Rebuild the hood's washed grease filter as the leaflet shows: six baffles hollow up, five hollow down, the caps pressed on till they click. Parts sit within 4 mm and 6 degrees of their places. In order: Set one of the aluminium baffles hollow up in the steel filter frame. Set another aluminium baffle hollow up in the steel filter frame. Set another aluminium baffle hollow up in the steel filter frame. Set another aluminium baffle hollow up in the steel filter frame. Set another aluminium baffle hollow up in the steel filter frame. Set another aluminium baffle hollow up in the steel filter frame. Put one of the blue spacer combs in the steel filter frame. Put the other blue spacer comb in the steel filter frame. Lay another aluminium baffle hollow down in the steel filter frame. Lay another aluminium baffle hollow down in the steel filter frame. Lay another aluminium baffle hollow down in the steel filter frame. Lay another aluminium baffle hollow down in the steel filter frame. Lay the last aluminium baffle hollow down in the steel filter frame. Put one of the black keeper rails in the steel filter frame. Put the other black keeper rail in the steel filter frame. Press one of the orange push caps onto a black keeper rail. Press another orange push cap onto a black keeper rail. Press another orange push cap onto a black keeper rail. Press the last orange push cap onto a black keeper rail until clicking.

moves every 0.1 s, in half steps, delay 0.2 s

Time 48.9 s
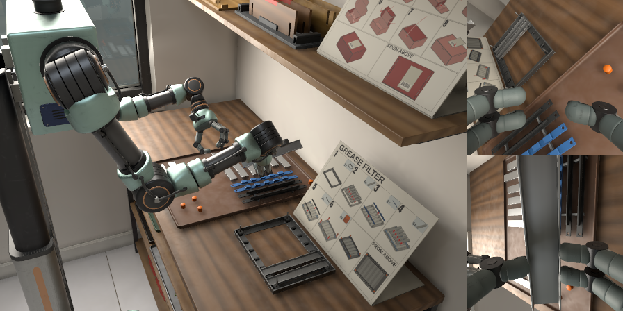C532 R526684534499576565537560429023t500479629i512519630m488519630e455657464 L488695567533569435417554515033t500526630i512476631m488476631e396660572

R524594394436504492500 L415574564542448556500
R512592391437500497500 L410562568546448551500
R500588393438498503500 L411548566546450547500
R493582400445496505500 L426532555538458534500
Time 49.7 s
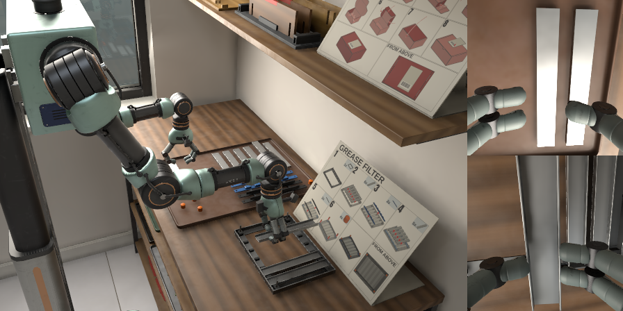C532 R535723490507599487539485409023t500479629i512519630m488519630e458655466 L456723593494600494408492462033t500526630i512476631m488476631e386663564

R496532499
R497514501
R497502501
hold
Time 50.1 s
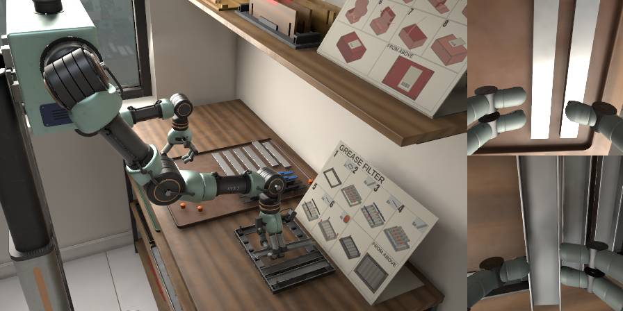C532 R534734487506598480540479411023t500479629i512519630m488519630e461654467 L455724593492600496409491460033t500526630i512476631m488476631e386663563

hold
R497500498502498497500 L500524500
R497504498503498492500 L500550500
R498508496502498494500 L498562499
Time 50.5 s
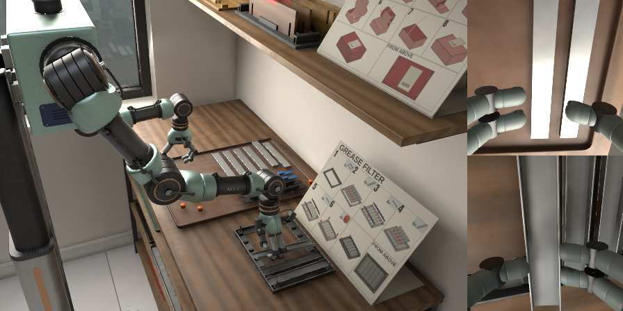C532 R534734487507598480540479411023t500479629i512519630m488519629e461653468 L455723593492600496409491460033t500526630i512476631m488476631e386663563

R498510499 L497560501
R501510498499498502500 L497550501
R503508502 L500530500
R503506502500500500500 L506512502501500498500
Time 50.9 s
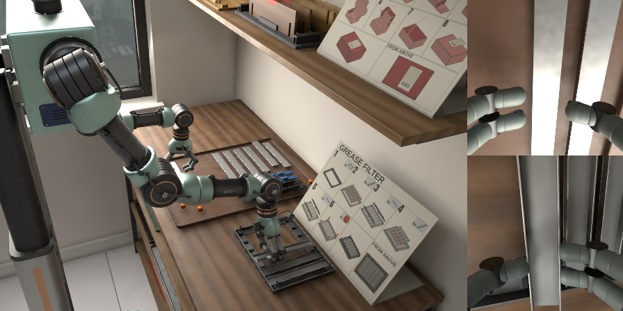C532 R534736486510598481541479411023t500479629i512519630m488519629e459655467 L455735593492600496409491460033t500526630i512476631m488476631e388663564

R502504501501500498500 L511502505
R500504500503500495500 L516500508502500497500
R498506499504500493500 L519500508503500495500
R497508498502500494500 L513504506504500491500
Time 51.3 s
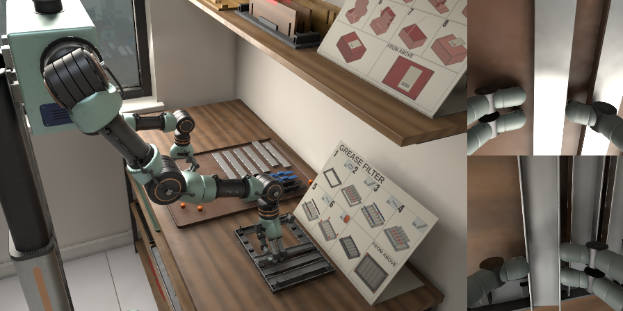C532 R535738487510598481541479411023t500479629i512519630m488519629e461653468 L456740594492600497409491460033t500526629i512476631m488476631e390662565

R498504499501500496500 L506506502506500487500
R497502501502500497500 L497504501504500491500i500499500m500499500
hold
R498498499500500500500
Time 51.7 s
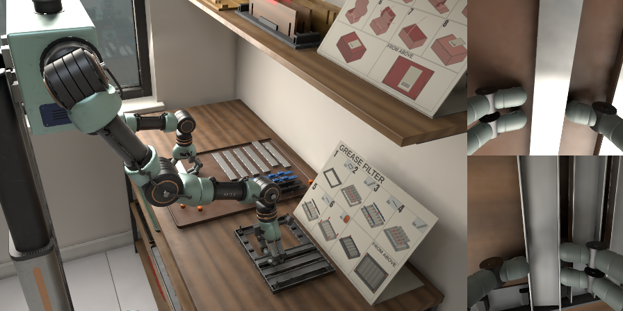C532 R535740487513598482540478411023t500479629i512519630m488519629e459654467 L460740596498600500408498460032t500526630i512477630m488477630e390662565

Li500499501m500499501
Rt500506498i500495498m500495499 Lt500496501i500503501m500503501
Rt500502499i500498499m500498499 Lt500495501i500504501m500504501
Rt500499500i500501500m500501500 Lt500495500i500505500m500505500
